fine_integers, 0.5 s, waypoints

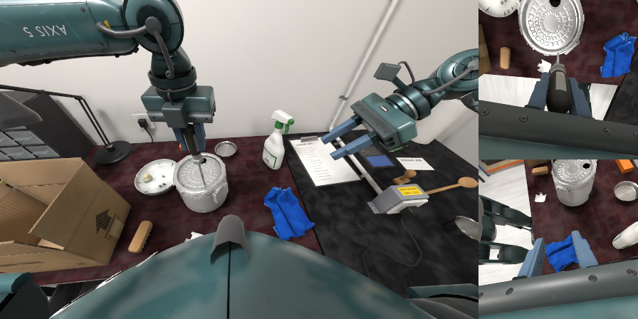R 368 -227 328, -1 71 -71, 100 1 0, 42. L 377 86 339, 1 0 -100, -8 -100 0, 28. Base. Head -2 47. Camera 109 -4 576, 68 -3 -74, -4 -100 0
36836,-22735,32845,-17482,-17685,-7255,4185,37672,8623,33906,31387,-1313,211,2756,0,0,0,-435,8270

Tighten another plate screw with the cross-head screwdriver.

36816,-22727,32866,-17483,-17688,-7259,4185,37600,8642,34372,28961,12233,37,84,-11,-3,-3,-438,8269
